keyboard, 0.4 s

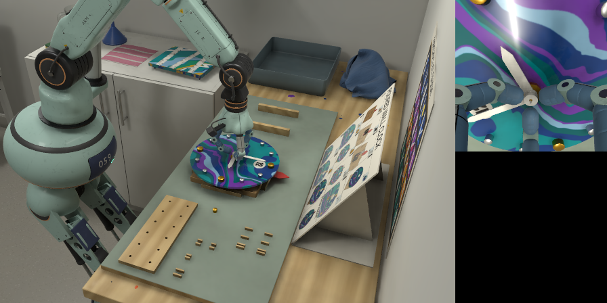R 33 764 1066, 1 100 0, -28 0 96, 19, tips 0 -18 132, 14 10 133, -16 8 133. Base. Camera 836, 1 58 82, 100 -2 0

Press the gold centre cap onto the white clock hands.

> a1 r11 s4 x2 thumb 0 1 0 index 0 -1 0 middle 1 0 0
